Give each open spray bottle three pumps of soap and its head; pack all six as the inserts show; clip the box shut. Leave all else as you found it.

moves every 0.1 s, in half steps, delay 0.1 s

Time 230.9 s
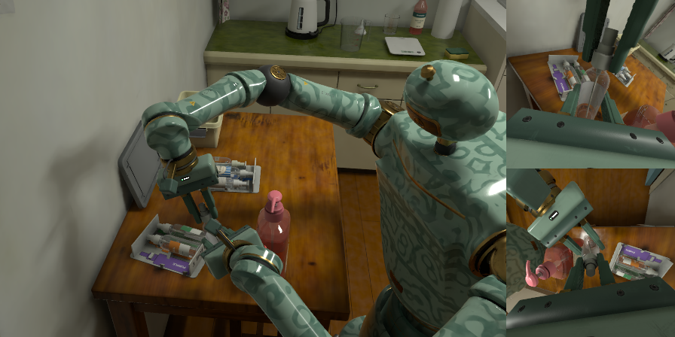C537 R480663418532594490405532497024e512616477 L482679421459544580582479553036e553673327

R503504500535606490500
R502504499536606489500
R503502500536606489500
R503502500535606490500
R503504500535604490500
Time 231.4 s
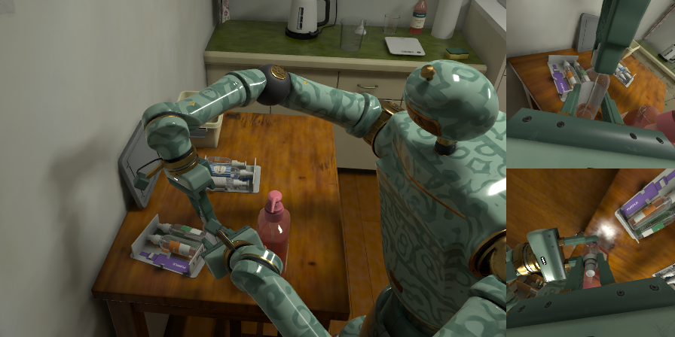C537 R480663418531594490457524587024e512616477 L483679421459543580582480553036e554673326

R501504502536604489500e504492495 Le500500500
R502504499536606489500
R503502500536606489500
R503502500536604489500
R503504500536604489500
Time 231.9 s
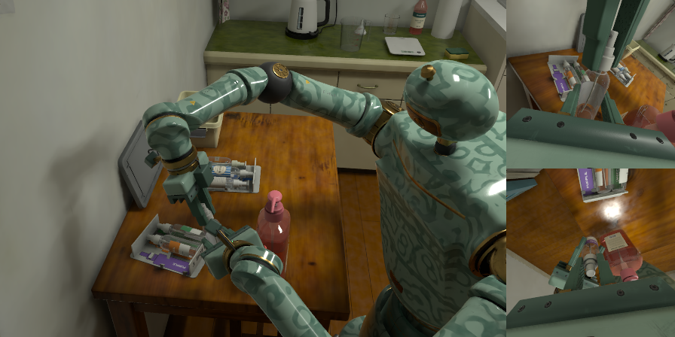C537 R480663418531594490539497592024e513614477 L482679421459543580582479553036e554673327

R503504500536606489500
R503504500535606490500
R503502500533606488500
R503504500535606487500
R503504500535606487500
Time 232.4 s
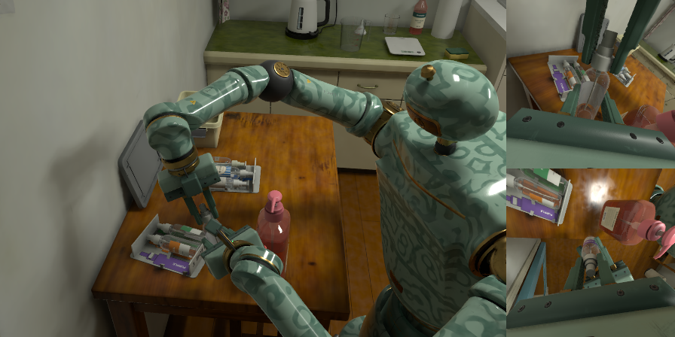C537 R480663418531594489594471519024e513613477 L482679421459544580582480553036e554673327

R503504500536604489500
R503502500533602488500e507488495
R503504500527584490500
R503502500521562495500
R502504499512534496500
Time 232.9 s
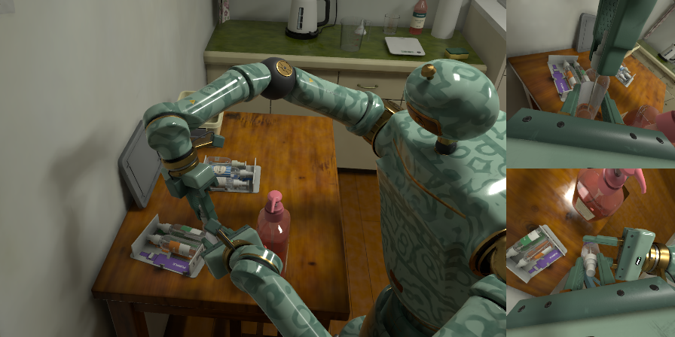C537 R481663418531594489568470433024e514611476 L482679421459544580582479553036e554673327

hold
hold
hold
R503502500492478503510
R503504500485452506509
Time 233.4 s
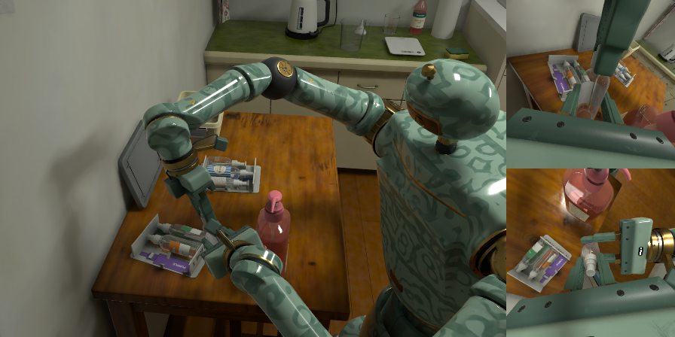C537 R481663418531594490556473422024e515611475 L482679421459544580582479553036e554673327

R501502502475422510500
R501498502467400512500
R502498499462388512500
R502498499463386514500
R500498500463386514500
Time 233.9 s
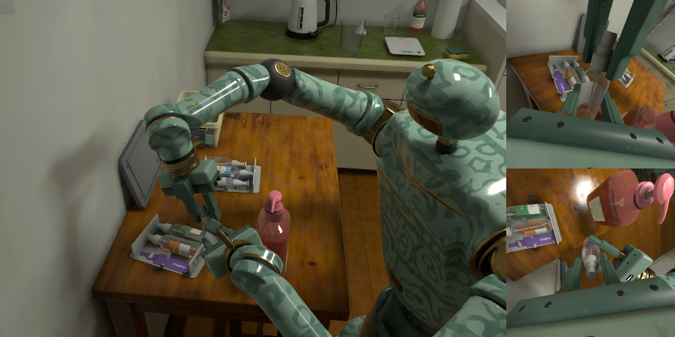C537 R481664418531594490595468497033e513613476 L482679421459543580582479553036e554673327

R501498502463386514500
R501500502462386512500
R503500500462386512500
R502498499463386514500
R503498500463386514500
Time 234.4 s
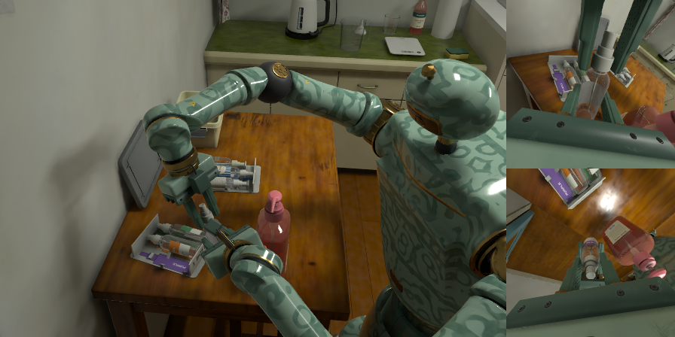C537 R481664418531594490549493587033e512615477 L482679421459544580582479553036e554673327

R503498500462386512500
R501500502462386512500
R500498500463386514500
R502498499463386514500
R502498499462386512500
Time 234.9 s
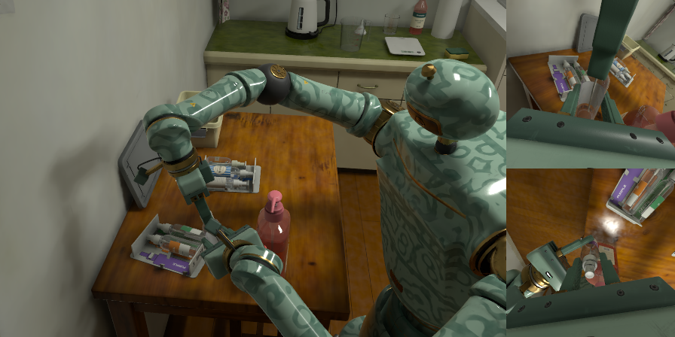C537 R481664418531594490460523589033e512616478 L482679421459544580582479553036e554673327

R501500502462386512500
R501500502462386512500
R501498502462386512500
R500498500462386512500
R502498499463386514500
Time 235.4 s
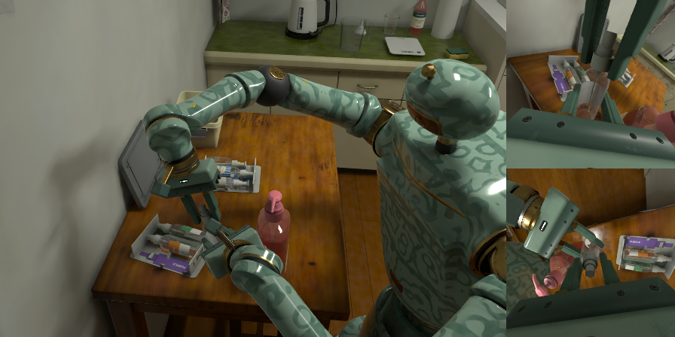C537 R481664418531594490405532501033e512617478 L482679421459544580582479553036e554673327

R503498500463386514500
R501498502464390511500
R501500502470410509500
R502500499479434508500
R503498500488464504500
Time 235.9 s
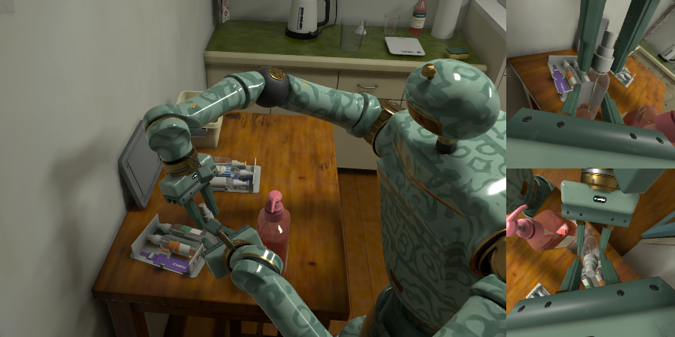C537 R480664418531594490447509416033e511618478 L482679421459544580582479553036e554673327

R503498500496486501500
hold
hold
R502498499506522498487
R502498499517548496500
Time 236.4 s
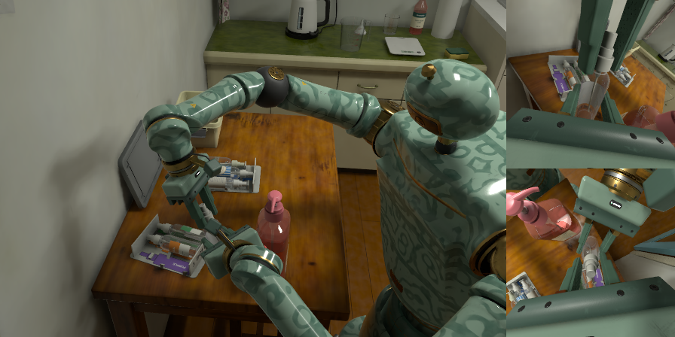C537 R481664418531594490462503408033e511618478 L482679421459544580582479553036e554673327

R501498502526576491500
R501498502532594489500
R501500502533604488500
R501500502535606490500e503490500
R501500502536608489500
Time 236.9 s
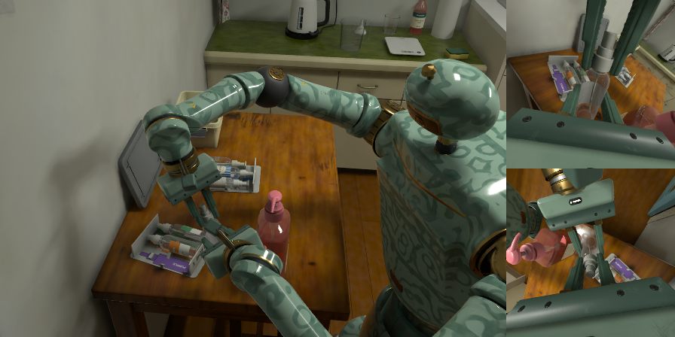C537 R481664418532594490410526464024e511617478 L482679421459544580582479553036e554673327

R502498499536608489500
R502498499536608489500
R503498500536606489500
R501500502535606490500
R500500500535608490500
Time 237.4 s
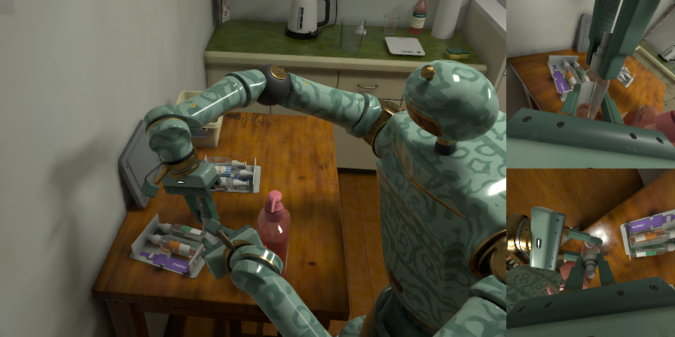C537 R481664418532594490421532553024e512616477 L482679421459543580582479553036e553673327

R500500500536608489500
R500498500536608489500
R500500500536606489500
R501500502536606489500
R501500502536606489500
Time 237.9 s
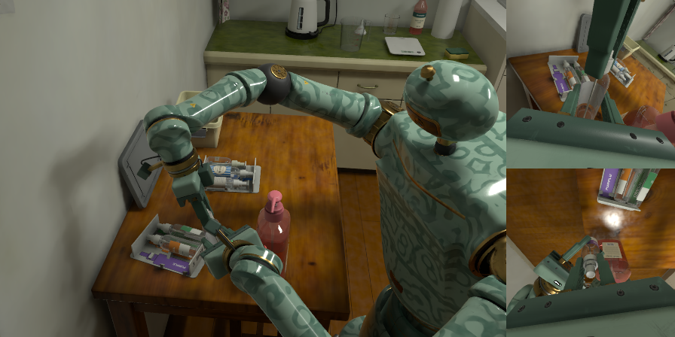C537 R481664418532594490505509599024e512616477 L482679421459543580582479553036e553673327

R501500502536608489500
R501500502536608489500
R501500502536608489500
R501500502536606489500e505488494
R501500502536606489500
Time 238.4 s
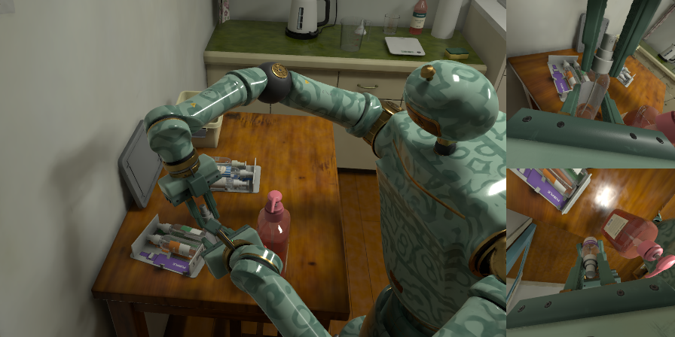C537 R481665418531594489584478550024e512615478 L482679421459544580582479553036e553673327

R501498502536608489500
R500500500536604489500
R500500500527580490500
R501498502491472504500 L503498500500500500500
R501498502 L501498502
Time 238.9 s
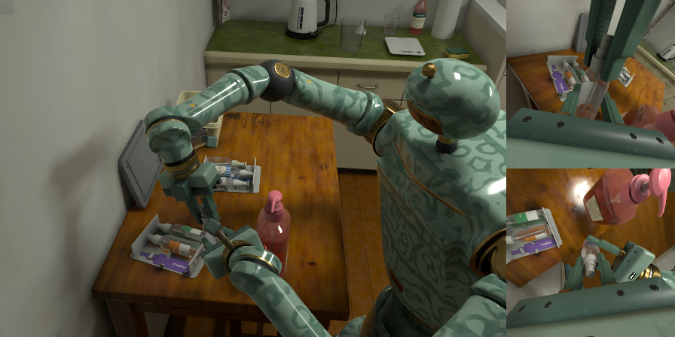C537 R481665418532594490586467461026e514613476 L482679421460543581583479552036e554673327

R501500502489470505504
R502500499
hold
R502498499500500500513
L503498500
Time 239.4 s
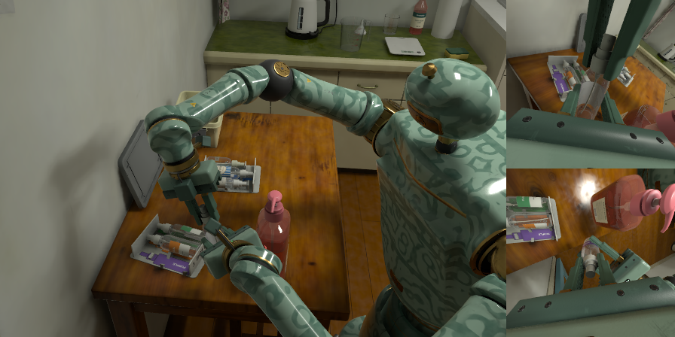C537 R481665418531595490594468486025e513613477 L482679421460543581583480552036e554673327

hold
hold
R501498502498494501500
R501498502495480503500
R503498500489460505500
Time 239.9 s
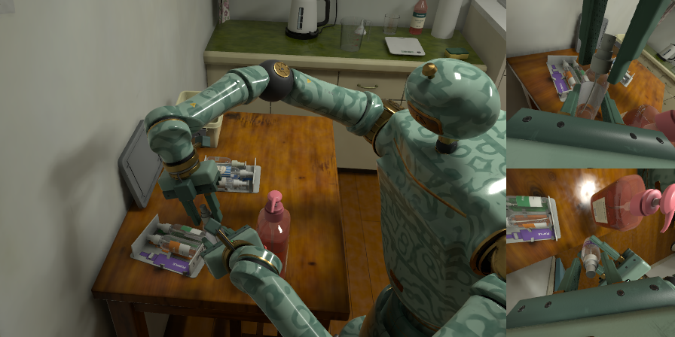C537 R481665418531594490594468488038e513613477 L483679421460543581583479552036e554673327

R503498500484434509500
R503500500479414512500
R501500502477402516500
R501500502478398521500
R500498500479396525500
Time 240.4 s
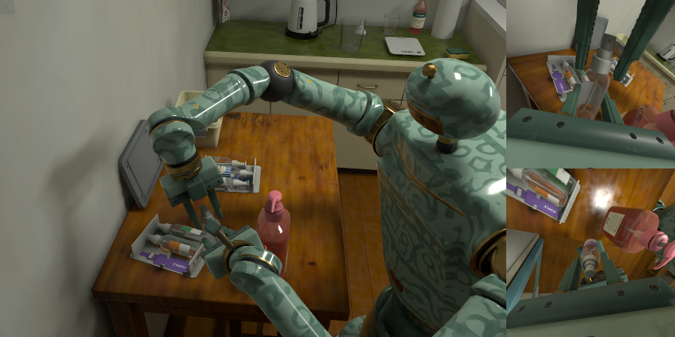C537 R481665418526596495580481557038e514612477 L483679421460543581583479552036e554673327

R500498500478398528500
R500500500476400532500
R497500500474402536500
R499498498470406541500
R500498497465410544500
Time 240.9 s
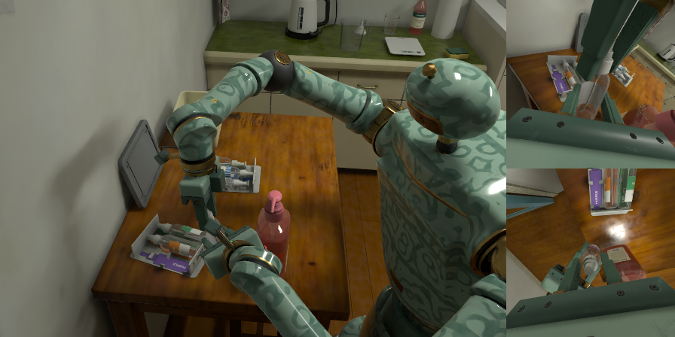C537 R480665418507599490512509599038e514611486 L483679421460543581583479552036e554673327

R500498497458414547500
R499498496451418545500e505550610
R499498496445426544500
R501498494440432540500
R502498496436440534500
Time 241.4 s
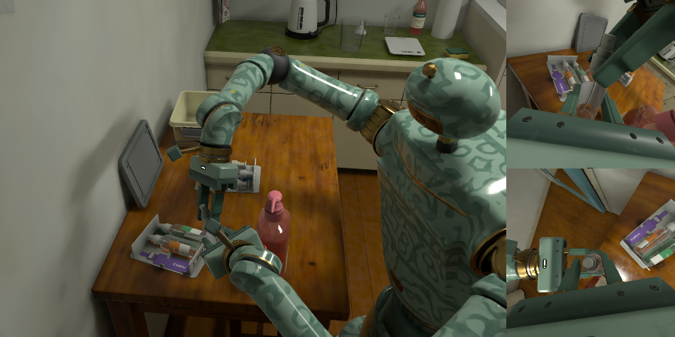C537 R480665417489586450433531568038e515621511 L483679421460543581583479552036e554672327

R500498497434448528500
R502498499432458522500
R500496497430464516500
R500496497431470510500
R500498497429476504500
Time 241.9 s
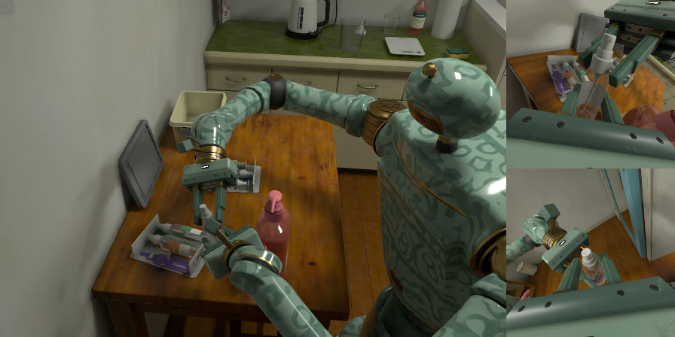C537 R481664416505541409406533510038e518649526 L483679421460543581583479552036e554673327

R503496498427482498500
R502496499428488492500
R502494499430494488500
R500496500437498488500
R500498500453502489500
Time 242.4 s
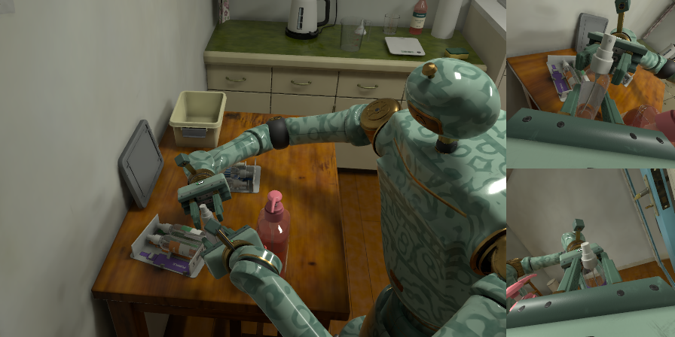C537 R481662416519481404407528477038e522679520 L483679421460543581583479552036e554672327

R500500500471502491500
R501498502485500493500
hold
hold
R502500499500500500500
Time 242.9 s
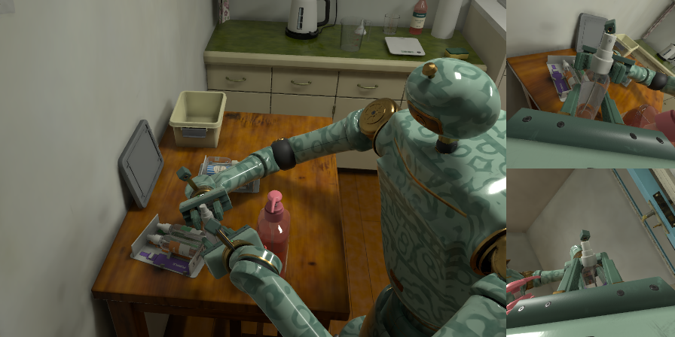C537 R481662416516457411408527471038e526689514 L483679421460543581583479552036e554673327

R502496499500500500483
R501488502
R502488503
R502490503e495490506
R501494502499500498495
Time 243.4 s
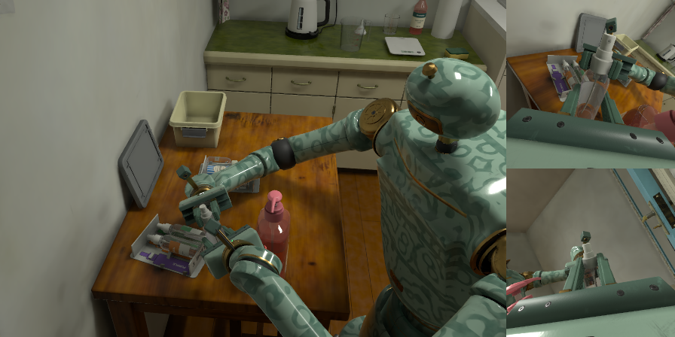C537 R481660416516458411408527471025e526689514 L483679421460543581583479552036e554672327

hold
hold
hold
hold
L502498499
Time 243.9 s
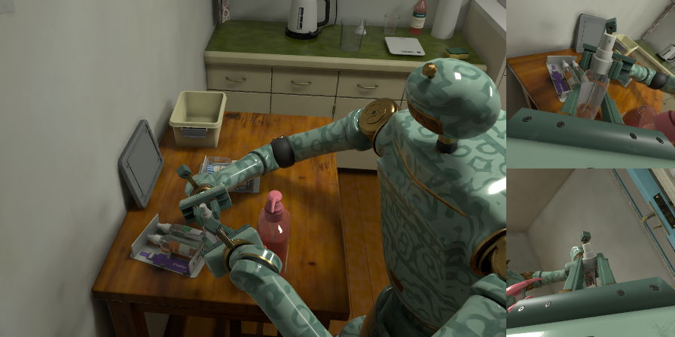C537 R481660416516458411408527471024e525688515 L483679421460543581583479552036e554672327

hold
hold
hold
hold
L503498500
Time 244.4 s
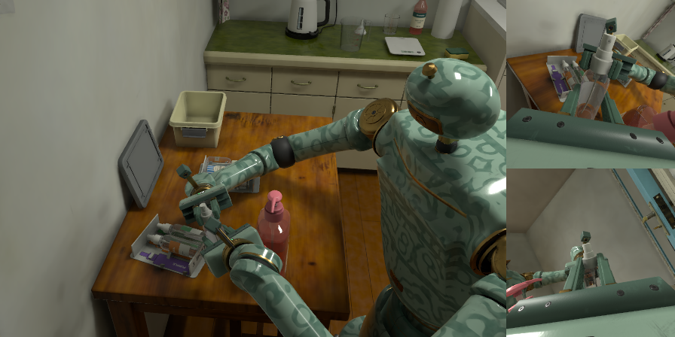C537 R481660416516457411408527471024e525688515 L483678421460543581583479552036e554672327

hold
hold
R501498502500500500500
L500498500500500500529
hold
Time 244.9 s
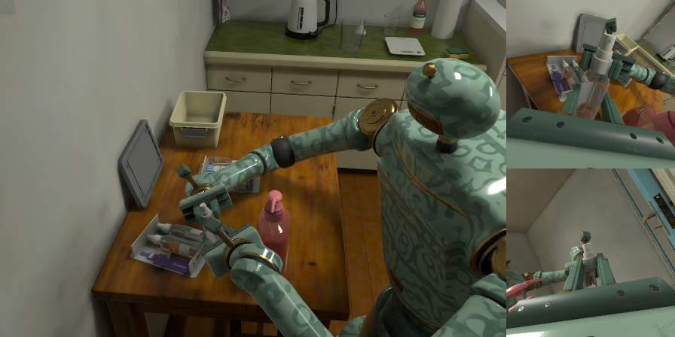C537 R481660417516457411408527471024e525688515 L483678421460544581583479552039e554672327

hold
hold
R500502503 L503500500
R494506512 L502504499
R488514521506500498500 L500504497
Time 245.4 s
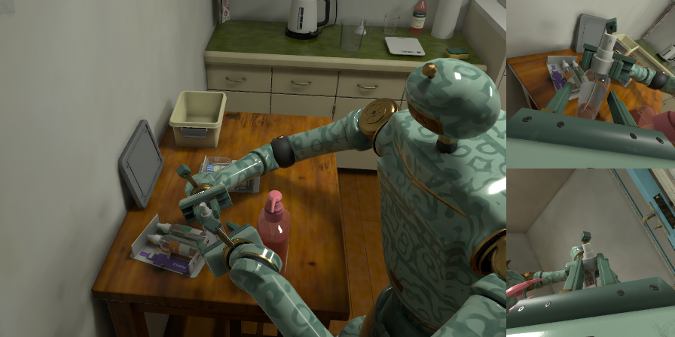C537 R481660417516457411408527471024e525688515 L483678421460544581583479552065e554672327

R477520526519500492500 L502500496
R467520523533502481500
R460512509552504470500 L505496497
R454502498564506462500 L505494494
R449494497570512460500 L506494491
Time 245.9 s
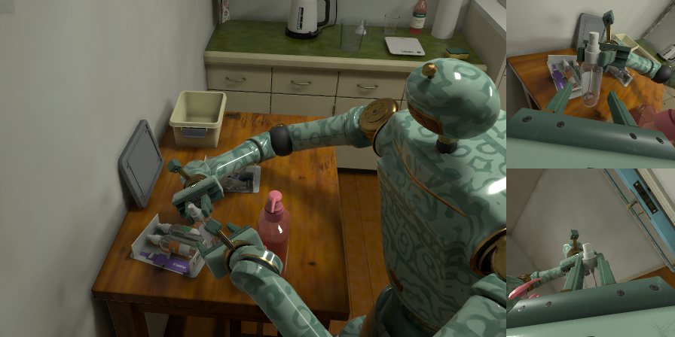C537 R474664421511477403413544480024e523679521 L483679420460544581583479552065e554672326

R447490501570520457500 L506494491
R444488508570526457500 L506492491
R444490511569530458500 L506492491501502502500
R443492516567536459500 L506492488
R445500520565542463500 L506492488
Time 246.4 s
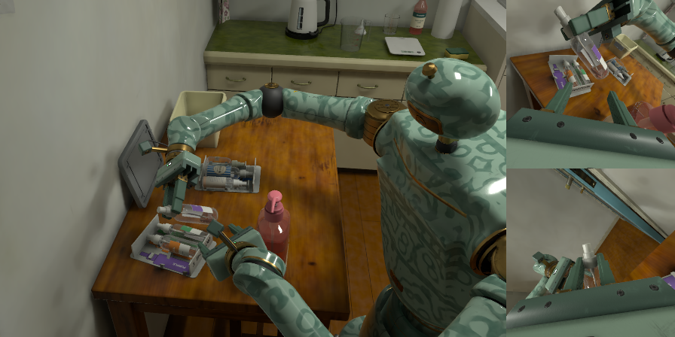C537 R459663422496537407437571531024e515647522 L484677418460543581583479552065e555672324

R447510523564546466500 L507492490
R453522527562550470500 L506492491
R457538529561554476500 L506494491
R463558534560558481500 L507494493
R468580535558560485500 L505494494
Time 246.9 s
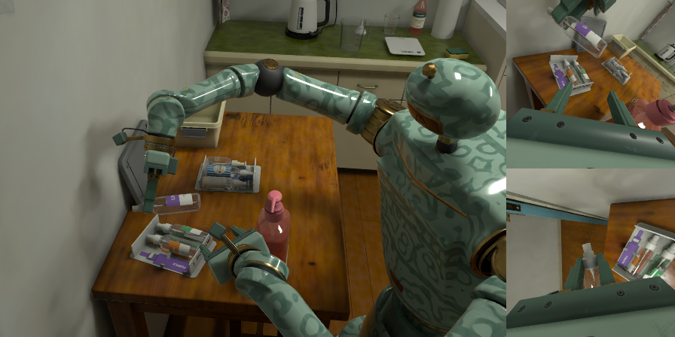C537 R445668428482583447482550585024e511624504 L485676415461543581583479552065e557671322

R477594534555556490500 L504494495
R488604531550550494500 L504496495
R496598525540542498500 L502496496
R502578516527530500500e489544451 L503496498
R505550507516518501500e493538476
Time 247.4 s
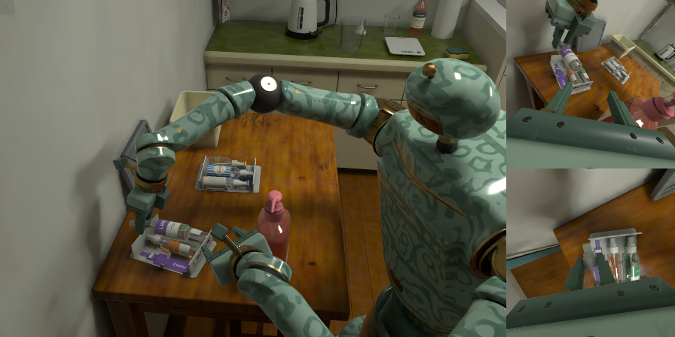C537 R439691438475597501529507595024e508625482 L486675414461543581583479552065e558671321

R504524502 L503498500
hold
hold
hold
hold
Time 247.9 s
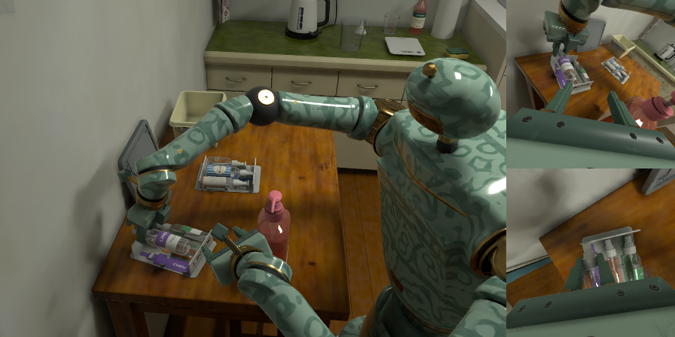C537 R439698439475596509537501593024e508630478 L486674414461543581583479551065e558671321

hold
R503498500
hold
hold
R502498499502500499500
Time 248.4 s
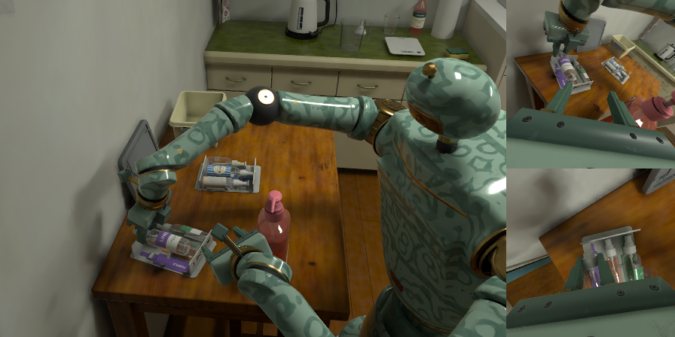C537 R439698439475596509537501593024e508630479 L486675414461543581583479551065e558671321

hold
hold
R501498502
hold
hold
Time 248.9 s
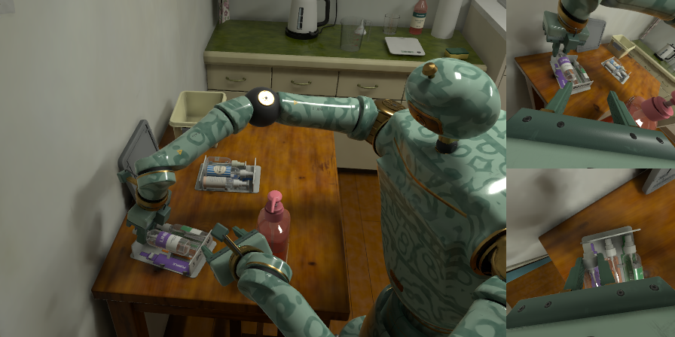C537 R439698438476597510537500593024e508630478 L486674414461543581583479551065e558671321

hold
hold
hold
hold
hold
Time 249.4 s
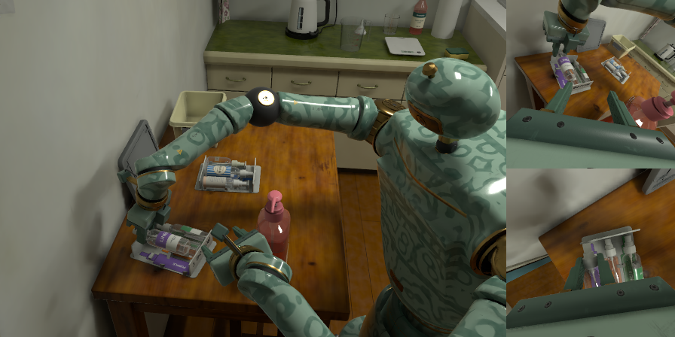C537 R439698438476597510537500593024e508630478 L486674414461543581583479551065e558671321

R502512503
R505528504500498500500
R505548504
R504560502
R503558500
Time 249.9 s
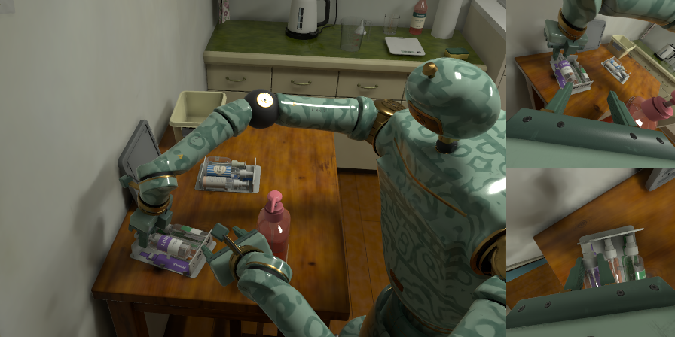C537 R440703439476597510536500593024e507633479 L486674414461543581583479551065e558671321

R503548500
R501530502
R500514500
R500512500500498500500
hold
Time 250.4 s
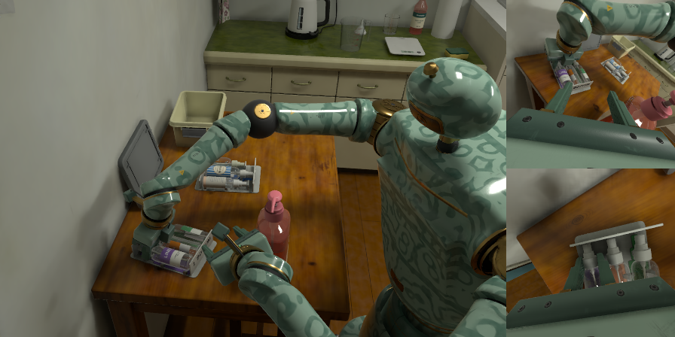C537 R440713439475596510536500593024e506639478 L487674414461543581583479551065e558671321

hold
hold
hold
hold
hold
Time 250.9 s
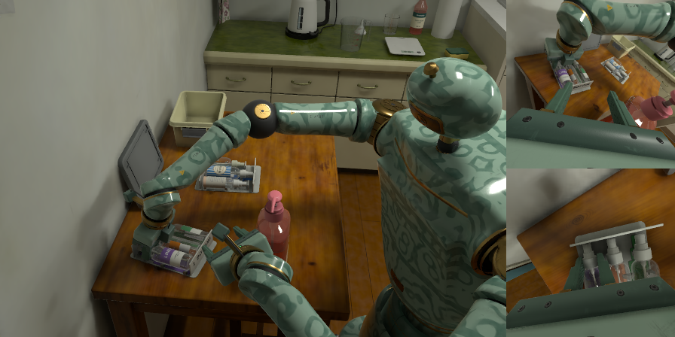C537 R440713439475596509536500593024e506639478 L487674414461543581583479551065e558671321

hold
hold
R500500500500500500500
hold
hold
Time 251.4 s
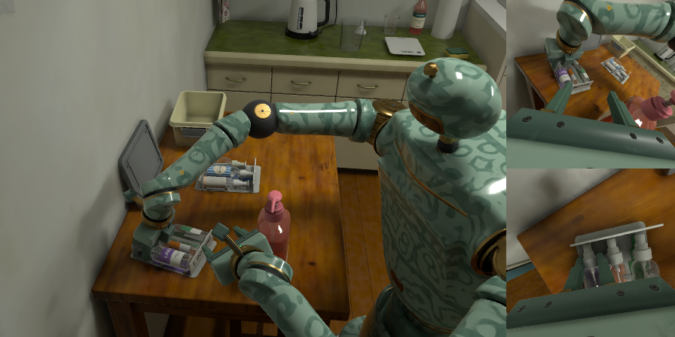C537 R439713439475596510536500593024e506639478 L486675414461543581583479551065e558671321

hold
R500498500
hold
hold
hold
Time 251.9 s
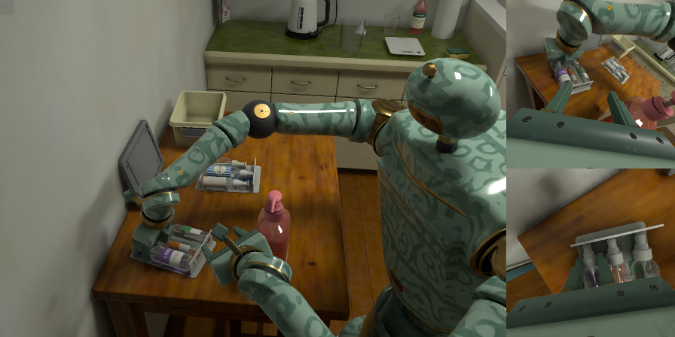C537 R439713439475596509536500593024e506639478 L486674414461543581583479551065e558671321

hold
R503498500500500500510
R503498500500500500507
hold
hold
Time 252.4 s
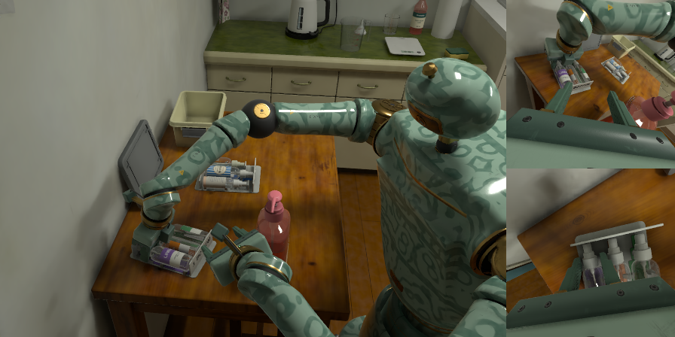C537 R439713439475596509536500593031e506639478 L486674414461543581583479551065e558671321

R501496502
R503490500 L501496502
R506472501500498500500 L501492502
R507446500500496500500 L503488500
R509434496502484496500 L502486499
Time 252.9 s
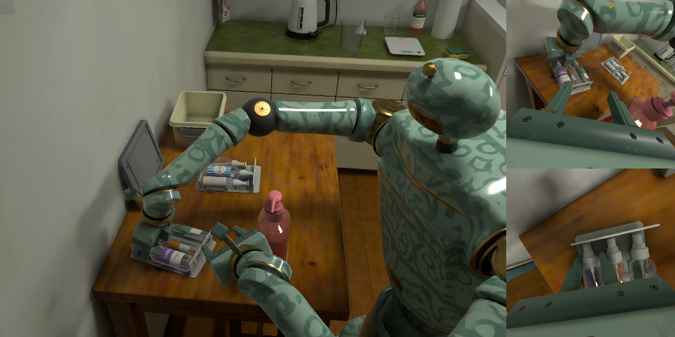C537 R440709439475596509535500594031e507635480 L486674414461543581583479551065e558670321

R519446492506460488500 L502482499
R528466487510434483500 L501480502
R536484484512412479500 L501478502500502500500
R539494482511398477500 L503478500
R540500481508392477500 L502480499
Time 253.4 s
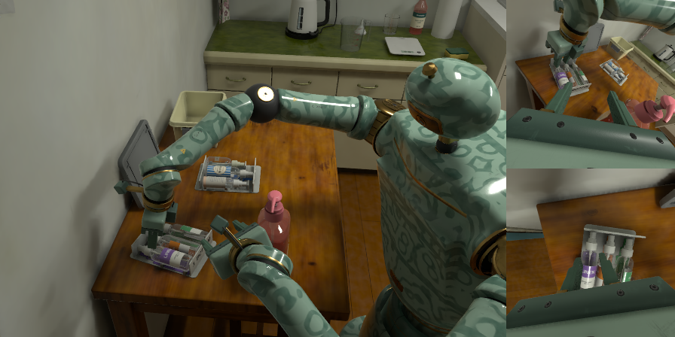C537 R445699437482598506491492599031e508629481 L486669414461543581583479551065e557668321

R540500481505392479500 L502482499
R539498482502396482500 L501484502
R534498486500408483500 L501486502
R525498490499432488500 L500490500
R516498491498460494500 L502494499
